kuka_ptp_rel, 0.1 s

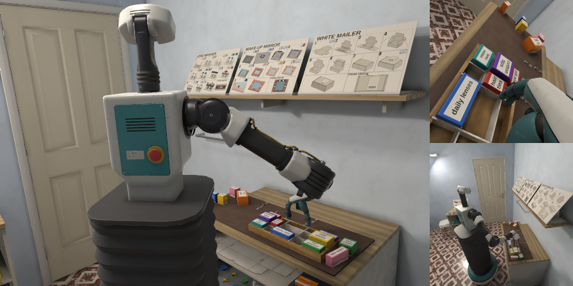R joints -12 57 90 86 -53 -57, 356 -464 101, 2 -2 -100, 73 69 0, 88, tips 15 -5 124, 23 99 125, 7 98 126, -10 40 66, -21 39 59. Torso joints 460. Base. Camera -860 -326 699, 97 16 -21, 15 -99 -6

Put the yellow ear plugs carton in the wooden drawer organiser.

PTP_REL {A1 -0.14, A2 0.14, A3 -0.01, A4 0.25, A5 0.15, A6 -0.13}
GRIP(88.5)
SET_base({forward 16.1, left 25.9, turn_left -1.02})
